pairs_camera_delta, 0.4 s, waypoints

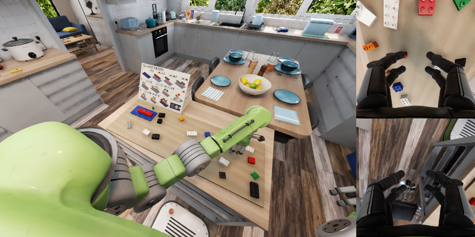R 667 323 472, 0 66 75, -100 -7 6, 43, tips 18 -30 147, 18 29 147, -18 29 147, -18 -30 147. L 313 158 661, -1 66 75, -33 71 -62, 44, tips 19 30 147, 18 -30 146, -18 -30 146, -18 30 147. Base. Camera 677, 0 -66 -75

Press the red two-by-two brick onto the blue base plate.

R: position x=+0 y=+0 z=+0 rotation rx=+0.0 ry=-0.1 rz=+0.1 thumb thumb_x=+0 thumb_y=+0 thumb_z=+0 index index_x=+0 index_y=+0 index_z=+0 middle middle_x=+0 middle_y=+0 middle_z=+0 ring ring_x=+0 ring_y=+0 ring_z=+0 | L: position x=+84 y=+43 z=-21 rotation rx=+0.0 ry=+0.3 rz=-1.0 grip=+1 index index_x=+0 index_y=+0 index_z=+0 middle middle_x=+0 middle_y=+0 middle_z=+0 ring ring_x=+0 ring_y=+0 ring_z=+0 | base forward=+0 left=+0 turn_left=+0.0
